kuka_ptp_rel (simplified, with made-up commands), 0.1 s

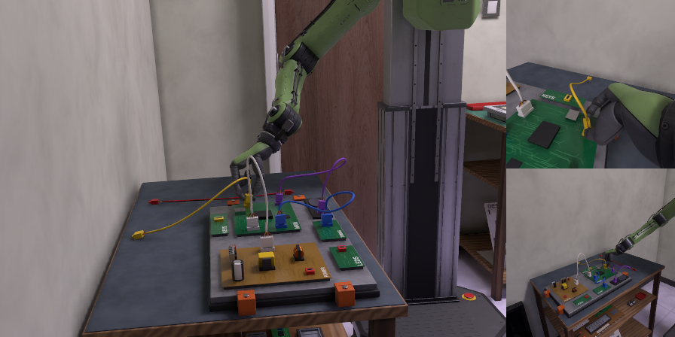R joints -15 47 77 -45 118, 387 -597 842, 45 -3 -89, 1 -100 4, 4, tips 12 33 123, 24 59 125, 6 45 63, -10 44 56. Torso joints 822. Base. Camera 1671 -613 1271, -96 3 -27, 4 100 -5

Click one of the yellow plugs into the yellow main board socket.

PTP_REL {A1 -0.19, A2 -0.05, A3 0.34, A4 -0.69, A5 0.52}
GRIP(0.0)
SET_thumb({thumb_x 1.1, thumb_y 0.1, thumb_z 0.5})
